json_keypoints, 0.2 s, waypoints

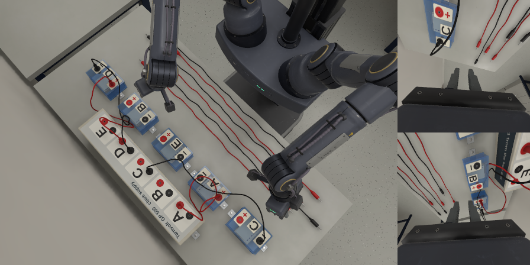R 502 -159 199, 1 -39 -92, 98 -17 9, 21. L 466 406 196, 1 44 -90, -98 -16 -9, 21. Base. Camera 690 268 1131, -20 -21 -96, -73 68 0
{"right": {"points": [500.2, -112.6, 310.0, 481.6, -155.7, 197.6, 522.3, -162.7, 201.2]}, "left": {"points": [465.5, 352.9, 304.1, 446.1, 402.4, 194.6, 486.5, 409.1, 198.2]}, "base": [0.0, 0.0, 0.000]}

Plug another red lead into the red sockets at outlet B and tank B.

{"right": {"points": [470.2, -130.8, 275.5, 449.1, -199.8, 177.4, 490.3, -203.8, 180.2]}, "left": {"points": [448.6, 313.7, 270.5, 426.7, 384.4, 173.9, 467.5, 388.7, 176.5]}, "base": [0.0, 0.1, 0.000]}
